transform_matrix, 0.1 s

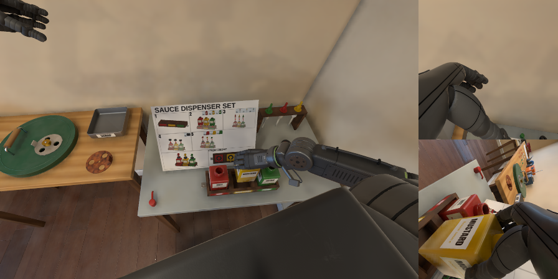R 339 -254 186, 39 -11 -92, 25 97 0, 69, tips 13 2 105, 18 87 105, 4 80 106, -11 80 102, -24 82 89. L 561 142 611, 7 -81 -59, -99 -11 2, 81, tips 13 10 103, 18 -89 104, 3 -89 105, -11 -90 102, -24 -88 86. Base. Head -20 56. Camera 121 -25 767, 52 -19 -83, -34 -94 0
right matrix: -0.886 0.254 0.389 0.339 0.231 0.967 -0.106 -0.254 -0.403 -0.004 -0.915 0.186; gripper: 0.069; thumb: 0.013 0.002 0.105; index: 0.018 0.087 0.105; middle: 0.004 0.080 0.106; ring: -0.011 0.080 0.102; little: -0.024 0.082 0.089
left matrix: 0.080 -0.994 0.075 0.561 -0.580 -0.108 -0.807 0.142 0.811 0.021 -0.585 0.611; gripper: 0.081; thumb: 0.013 0.010 0.103; index: 0.018 -0.089 0.104; middle: 0.003 -0.089 0.105; ring: -0.011 -0.090 0.102; little: -0.024 -0.088 0.086
base: 0.000 0.000 0.000
head: -0.349 0.976

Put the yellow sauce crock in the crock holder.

right matrix: -0.886 0.251 0.390 0.338 0.229 0.968 -0.103 -0.253 -0.404 -0.002 -0.915 0.152; gripper: 0.054; thumb: 0.015 0.035 0.101; index: 0.018 0.071 0.109; middle: 0.003 0.073 0.106; ring: -0.011 0.080 0.103
left matrix: 0.080 -0.994 0.075 0.561 -0.580 -0.107 -0.808 0.142 0.811 0.021 -0.585 0.611
